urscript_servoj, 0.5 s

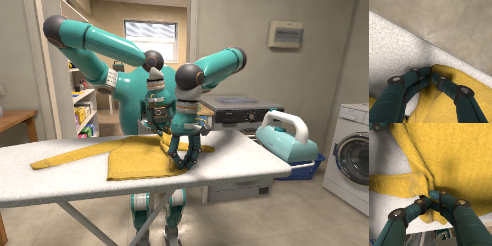R joints 150 53 -104 112 -59 63 6, 423 -13 937, 0 13 -99, -30 -95 -12, 0, tips 0 -5 145, 12 5 147, -12 6 145. L joints 137 37 -106 67 -59 75 -14, 604 23 898, 2 -5 -100, 42 -91 5, 1, tips 0 9 146, 12 -9 147, -12 -9 147. Torso joints 368. Camera 1114 -94 1165, -94 22 -28, 22 98 2
servoj([2.6117, 0.9224, -1.8187, 1.9575, -1.0329, 1.1072, 0.1074]) # right
rq_move(255) # right
set_thumb([0.000, -0.005, 0.145]) # right
set_index([0.012, 0.005, 0.147]) # right
set_middle([-0.012, 0.006, 0.145]) # right
servoj([2.3848, 0.6534, -1.8451, 1.1720, -1.0336, 1.3003, -0.2496]) # left
rq_move(254) # left
set_thumb([0.000, 0.009, 0.146]) # left
set_index([0.012, -0.009, 0.147]) # left
set_middle([-0.012, -0.009, 0.147]) # left
set_torso([0.368])

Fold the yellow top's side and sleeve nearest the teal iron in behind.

servoj([2.6114, 0.9225, -1.8187, 1.9563, -1.0325, 1.1076, 0.1065]) # right
set_thumb([0.000, 0.020, 0.129]) # right
set_index([0.012, -0.016, 0.135]) # right
set_middle([-0.012, -0.013, 0.136]) # right
servoj([2.3812, 0.6358, -1.8454, 1.1471, -1.0306, 1.3157, -0.2565]) # left
rq_move(255) # left
set_thumb([0.000, -0.006, 0.141]) # left
set_index([0.012, 0.003, 0.143]) # left
set_middle([-0.012, 0.003, 0.143]) # left
